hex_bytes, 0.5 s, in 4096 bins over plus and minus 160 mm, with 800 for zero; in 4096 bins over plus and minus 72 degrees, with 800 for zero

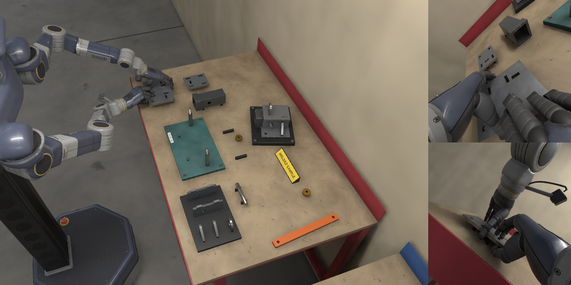R -307 1170 1278, 58 67 46, 52 -74 42, 26, tips 15 27 124, 24 68 126, 6 67 125, -10 40 66, -22 39 60. L -269 1181 1335, 0 100 0, -95 0 -33, 96, tips 15 22 117, 21 -114 119, 4 -114 121, -13 -112 119, -28 -105 101. Base. Camera 1197, 0 76 65, 100 0 0

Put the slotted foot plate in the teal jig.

800800800800800800D6880785A8047FE7BA80A8007C47FF8008008008008008008008008008008008000007FB7848257F782380780081580480081E80980081980C800800800
